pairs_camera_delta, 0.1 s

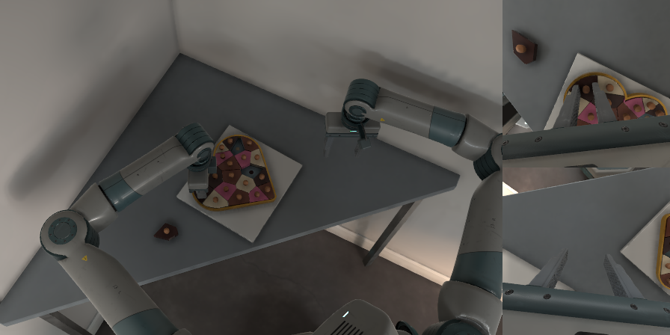R 245 -43 1451, -2 44 90, -100 -1 -2, 74. L -134 57 1455, -2 44 90, -4 -90 44, 26. Base. Camera 1374, 2 -44 -90

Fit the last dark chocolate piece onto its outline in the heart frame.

R: position x=+0 y=+0 z=+0 rotation rx=+0.0 ry=-0.1 rz=+0.0 | L: position x=-1 y=-6 z=-19 rotation rx=-0.1 ry=+0.2 rz=+0.4 | base forward=+0 left=+0 turn_left=+0.0
